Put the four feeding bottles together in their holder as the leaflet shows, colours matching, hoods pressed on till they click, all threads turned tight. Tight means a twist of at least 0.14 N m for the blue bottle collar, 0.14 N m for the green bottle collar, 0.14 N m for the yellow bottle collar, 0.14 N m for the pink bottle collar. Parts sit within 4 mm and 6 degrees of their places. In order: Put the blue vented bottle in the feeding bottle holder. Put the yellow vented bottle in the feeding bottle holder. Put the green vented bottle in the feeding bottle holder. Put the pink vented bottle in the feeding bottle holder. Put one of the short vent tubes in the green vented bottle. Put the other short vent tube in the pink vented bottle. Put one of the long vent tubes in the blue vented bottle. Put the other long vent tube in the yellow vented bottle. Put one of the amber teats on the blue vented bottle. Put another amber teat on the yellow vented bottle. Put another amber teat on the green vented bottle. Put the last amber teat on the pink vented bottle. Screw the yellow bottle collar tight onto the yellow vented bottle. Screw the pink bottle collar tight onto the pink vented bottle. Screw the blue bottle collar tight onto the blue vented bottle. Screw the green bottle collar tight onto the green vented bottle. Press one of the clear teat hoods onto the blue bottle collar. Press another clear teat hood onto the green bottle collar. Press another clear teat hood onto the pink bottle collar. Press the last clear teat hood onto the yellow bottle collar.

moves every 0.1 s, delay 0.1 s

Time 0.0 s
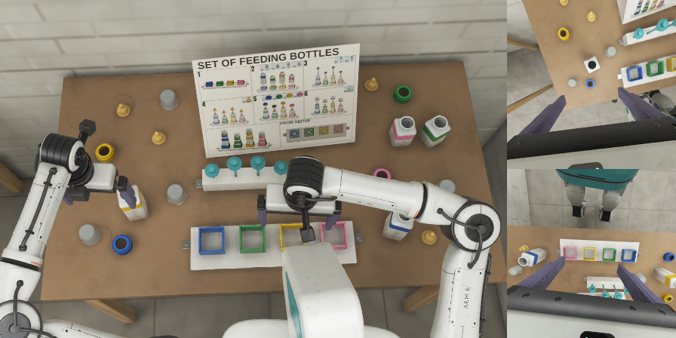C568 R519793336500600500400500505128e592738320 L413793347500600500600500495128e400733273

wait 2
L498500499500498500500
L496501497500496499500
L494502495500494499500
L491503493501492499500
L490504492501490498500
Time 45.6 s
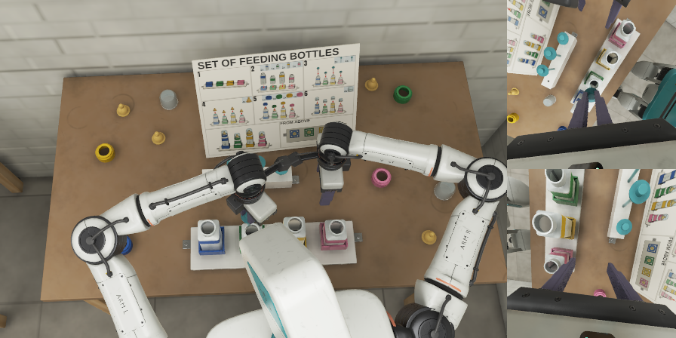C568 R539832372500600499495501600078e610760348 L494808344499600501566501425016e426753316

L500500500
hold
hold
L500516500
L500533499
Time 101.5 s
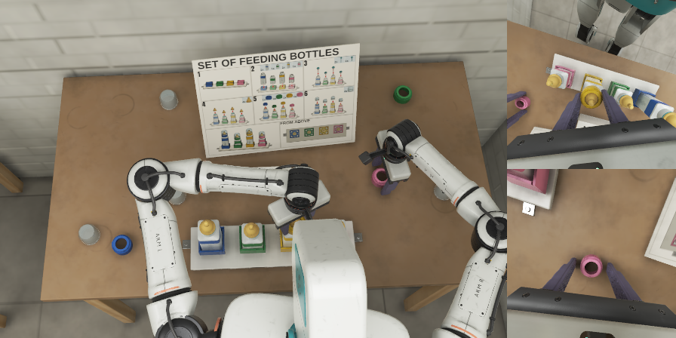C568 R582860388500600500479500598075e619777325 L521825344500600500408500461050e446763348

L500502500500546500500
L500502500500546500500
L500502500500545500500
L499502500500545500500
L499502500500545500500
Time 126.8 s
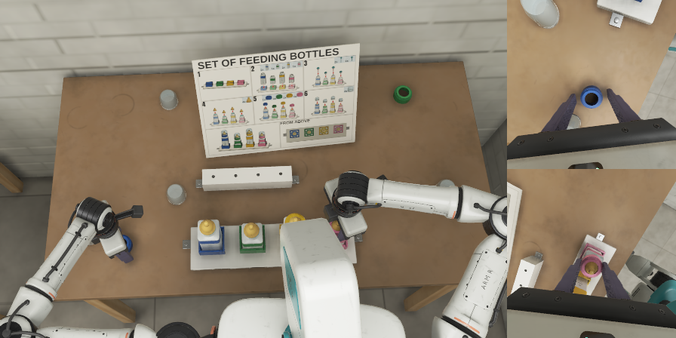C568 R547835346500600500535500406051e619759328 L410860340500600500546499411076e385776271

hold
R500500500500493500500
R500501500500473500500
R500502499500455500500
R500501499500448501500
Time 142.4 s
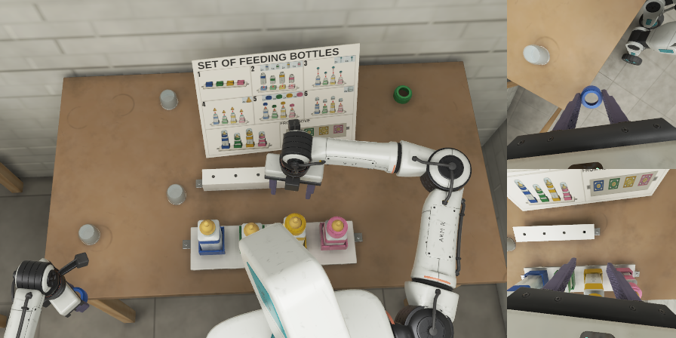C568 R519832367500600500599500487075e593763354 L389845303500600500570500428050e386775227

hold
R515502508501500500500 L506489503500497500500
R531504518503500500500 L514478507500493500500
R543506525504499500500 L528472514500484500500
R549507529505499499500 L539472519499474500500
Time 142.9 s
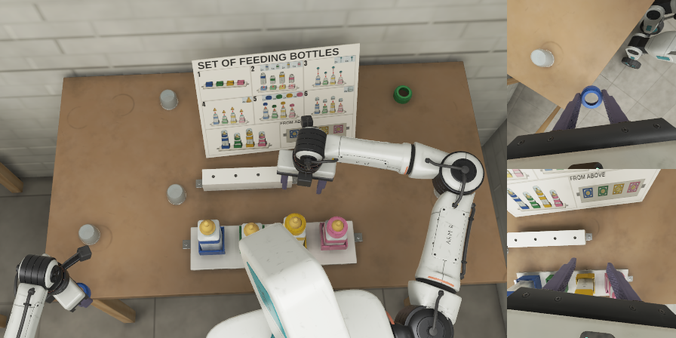C568 R528833373500600503599501487075e599764352 L393839305500600500576500435050e386775229

R551507531507499498500 L543474521499468500500
R551506531508499498500 L543477521500465499500
R551506532508499499500 L541480520500463499500
R550507534509499499500e530505481 L539482519500463499500
R548507537509499499500e524504483 L538483519500464499500
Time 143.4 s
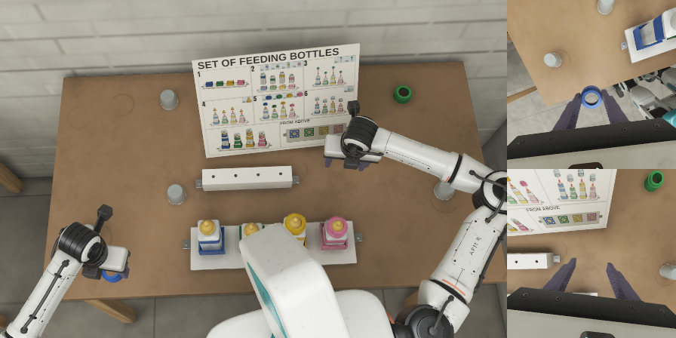C568 R554836388501599515599501489075e620768343 L414827316500600500599500486050e383774249

R545506540509498499500e519504486 L537483518500463499500e506487539
R542506544509499498500 L536483518500463499500
R538506547510499499500 L536482519500463500500
R535506549510499499500 L537483519500463500500
R533505551509499499500 L538482519501464499500
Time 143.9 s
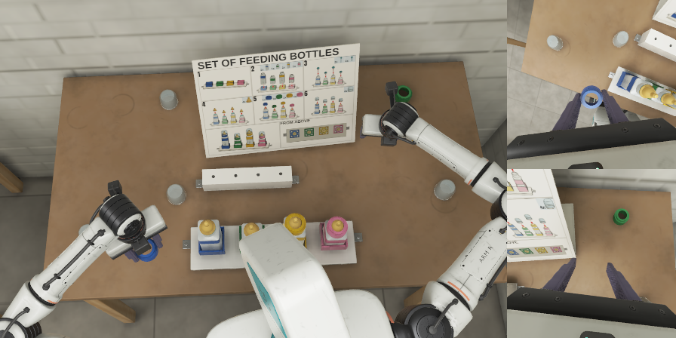C568 R581840414502594533600500492075e629770337 L437816327499600500580501560050e387767272

R530505552509499499500 L540481519501464499500
R529506552509499499500 L542482520500464499500
R529508552508499500500 L545486522500465499500e529478537
R527510549507499500500 L545491523500468499500
R520514537505499500500 L534504517501476499500
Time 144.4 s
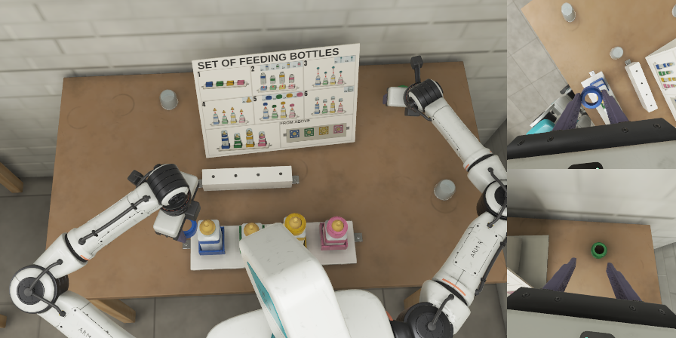C568 R597844440503589545600500494075e624775341 L458807337500600499531501595050e400757294

R512516524504500500500 L519516510501485500500
R504509512 L508513504
R499502504 L502504501501498499500
R498500501
hold
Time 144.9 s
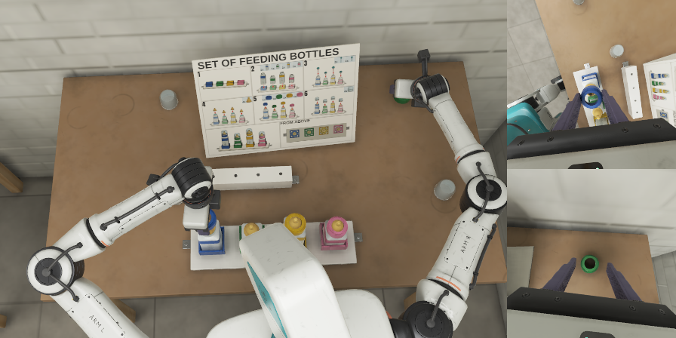C568 R603849452503587550600500495075e617780345 L468811342500600500505500600050e406756302

hold
hold
hold
R498509503 L500509499
R497518506 L500518498
R498520507 L500521499
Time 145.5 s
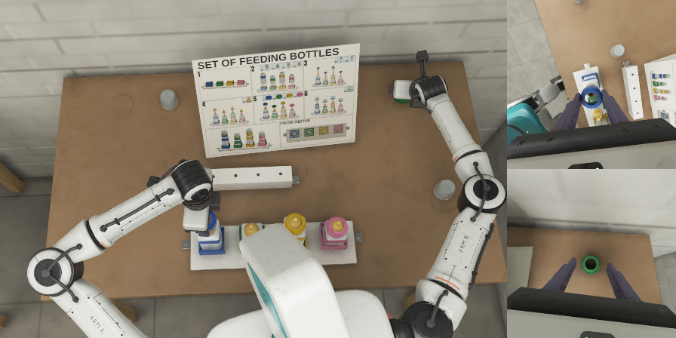C568 R603851452503587550600500494075e616780346 L468812342500600500505500600050e406757302

R500517506 L501521500
R501510503 L501520500
R500504501 L500517500
L500510499
R500500500 L500503500
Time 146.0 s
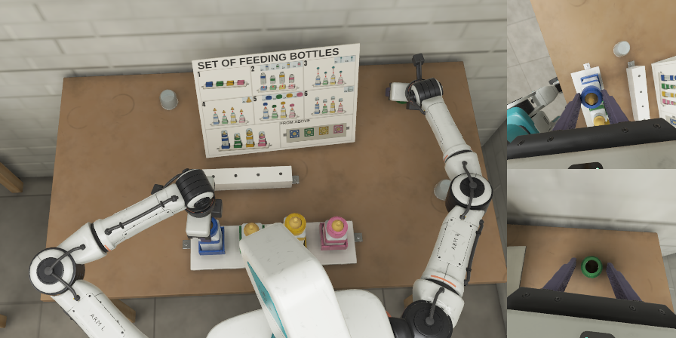C568 R602858455502587550600500494075e611785348 L468824342500600500505500600050e405762302

hold
hold
L500501500500511500500
L500502500500529500500
L500502500500541500500
L500502500500545500500
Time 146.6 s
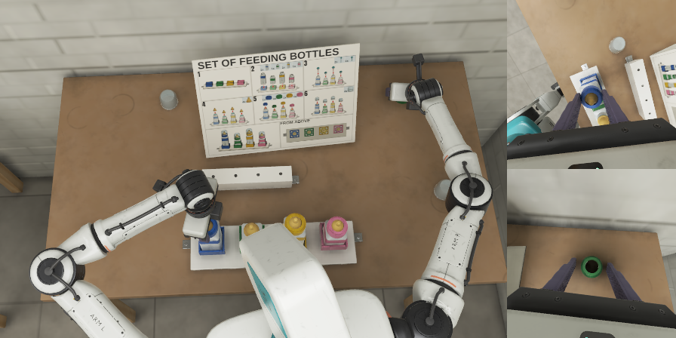C568 R602858455503587550600500494075e611785348 L468824342500600500526500597050e405763302

L500502500500546500500
L500502500500546500500
L500502500500546500500
L500502500500546500500
L500502500500546500500
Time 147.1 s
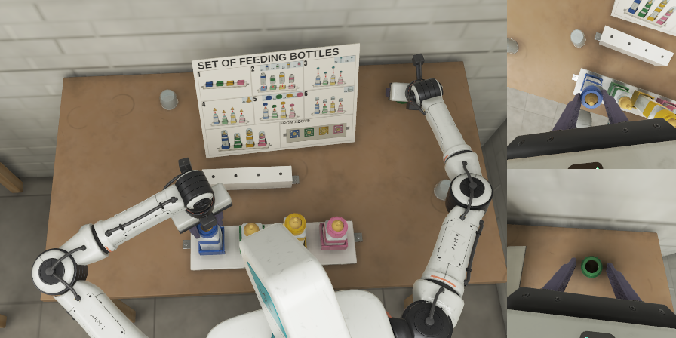C568 R602858455503587550600500494075e611785348 L468824342500600500590499543050e405767303

L500502500500546500500
L500502500500545500500
L500502500500545500500
L500502500500546500500
L500502500500546500500
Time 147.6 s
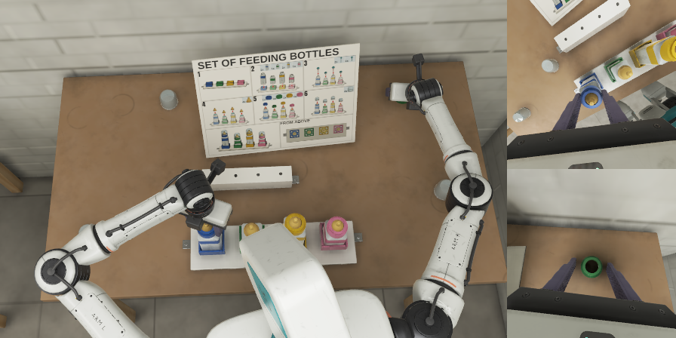C568 R602858455503587550600500494075e611785348 L468824342501600500591500459050e405770303

L500502500500546500500
L500502500500546500500
L500502500501546500500
L500501500501546500500
L500502500500545500500
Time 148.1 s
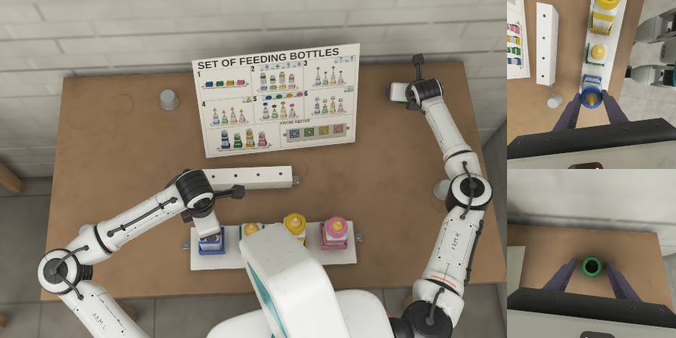C568 R602858455503587550600500494075e611785348 L468825342500600500535500406050e405772304

L500502500500545500500
L500502500501546500500
L500502500501546500500
L500502501500546500500
L500502501500546500500
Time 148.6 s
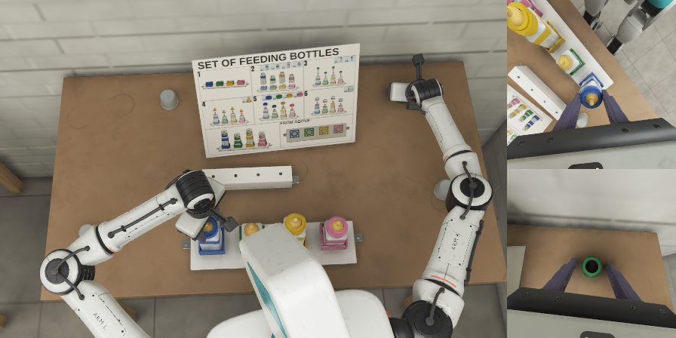C568 R602858455503587550600500494075e611785348 L469825342500600500451500413050e406774304

L500502500501546500500
L500502500501546500500
L500502501500545500500
L500502500500545500500
L500502500500546499500
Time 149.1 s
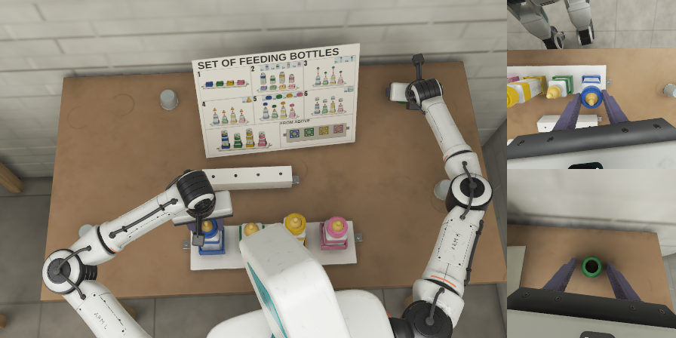C568 R602858455503587550600500494075e611785348 L469825342500600500400500490050e406776305

L500502500500546500500
L500502500500534500500
L500502500500515500500
hold
hold
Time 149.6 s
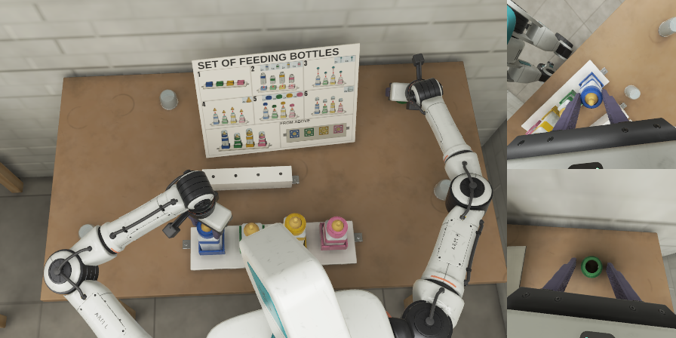C568 R602858455503587550600500494075e611785348 L469825342500600500415500552050e406778305

L500500500
hold
hold
hold
L500500500500500500510
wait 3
L500500500500498500500
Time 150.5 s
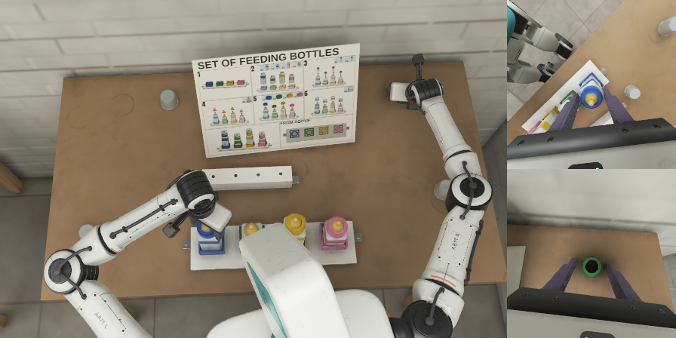C568 R602858455503587550600500494075e611785348 L469825342500600500415500553060e406778305

L500501500500480500500e497489498
L500502500500459500500
Re500499500 L500500500500449499500e498493498
L500500500500447499500
L500499501500447500500
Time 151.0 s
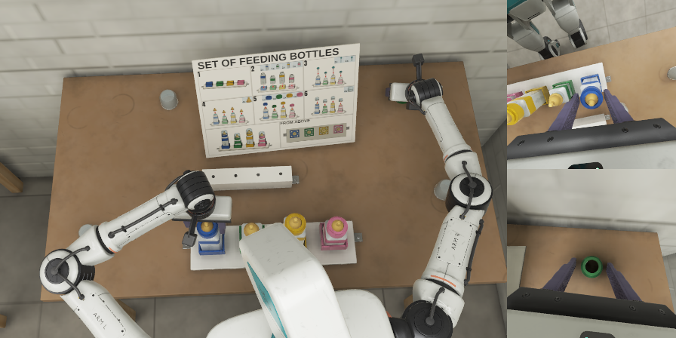C568 R602859455503587550600500494075e611784348 L469825342500600500400500493060e405774304

L500500500500447500500
L500500500500447500500e499496499
L500500500500447500500
L500500500500447500500
L500500500500447500500e499497499
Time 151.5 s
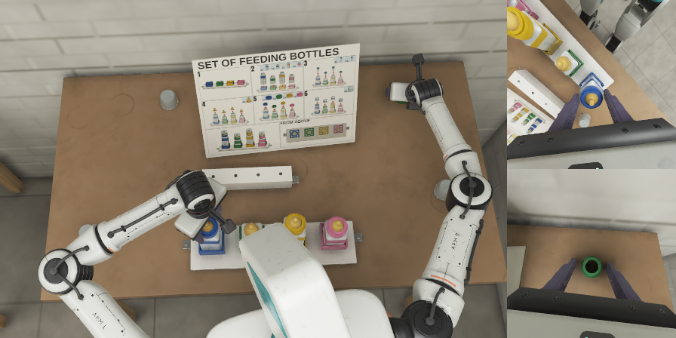C568 R602858455503587550600500494075e611784348 L469825342500600500455500411060e405773304

L500500500500447500500
L500499500499447500500
L500500500499447499500e498495498
L500500500500447500500
L500499500500447500500
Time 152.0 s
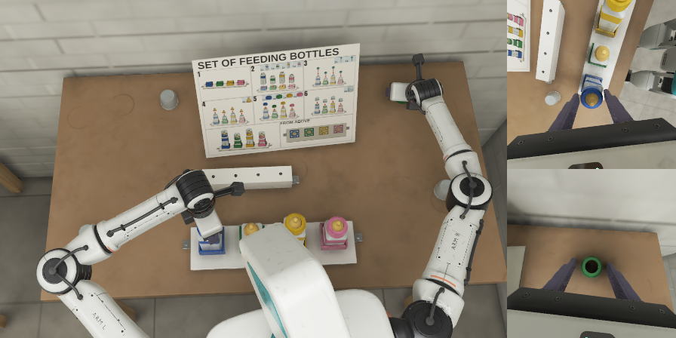C568 R602858455503587550600500494075e611784348 L468825342500600500553500415060e405771304

L500500500500447500500
L500500500500447500500
L500500500500448500500e500493499
L500500500500448500500
L500499500500449499500
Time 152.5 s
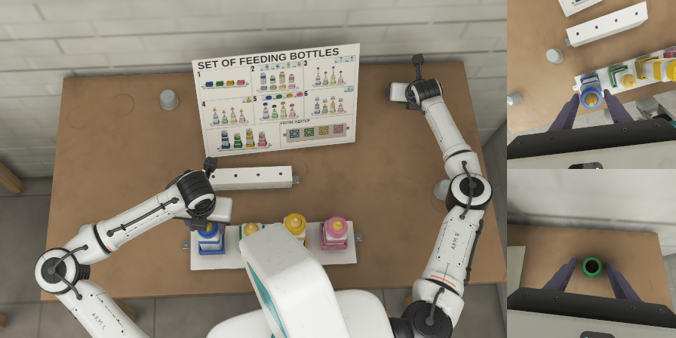C568 R602859455503587550600500494075e611784348 L468825342500600500600500500060e405769303

L500500500500467499500
hold
L500500500500498500500
L500500500500500500483
hold
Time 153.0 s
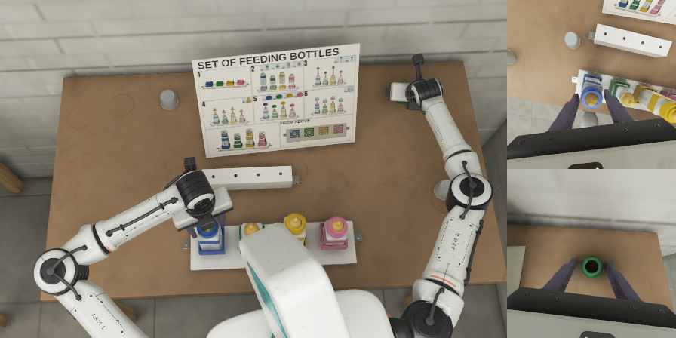C568 R602858455503587550600500494075e611784348 L468825342500600500592500539060e405768303

hold
hold
hold
hold
L500500500500503500500
L500500500500521500500
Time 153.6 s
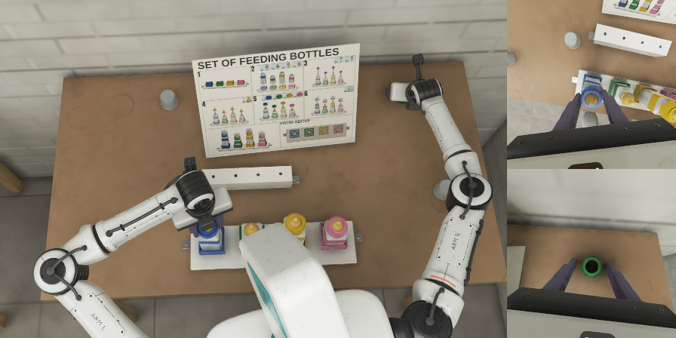C568 R602858455503587550600500494075e611784348 L468825342500600500592500539050e405768303

L500500500500541500490
L500500500500550500500
L500500500500553501500e502501502
L500500500500553501500
L500500500500553500500
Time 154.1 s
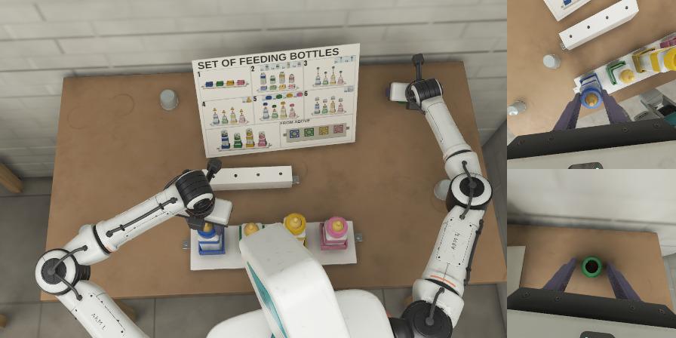C568 R602858455503587550600500494075e611784348 L468825342501600500597500477050e405770303

L500500500500553500500
L500500500500553500500e501501501
L500500500500553500500
L499500500501553500500
L499500500501553500500
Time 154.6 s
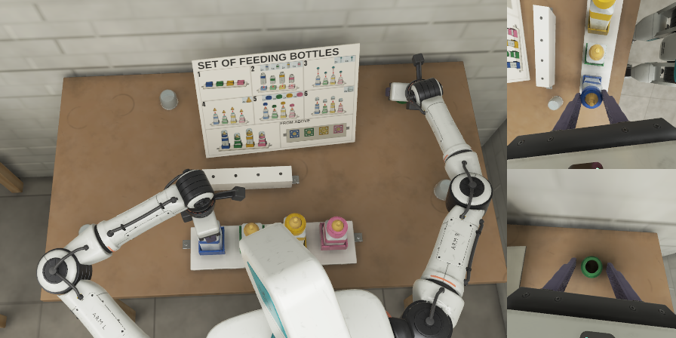C568 R602858455503587550600500494075e611784348 L469825342500600500521499402050e405771304

L500500500500553501500e502501502
L500500500500553501500
L500500500501553500500
L500500500501553500500
L500500500500553500500e500500500
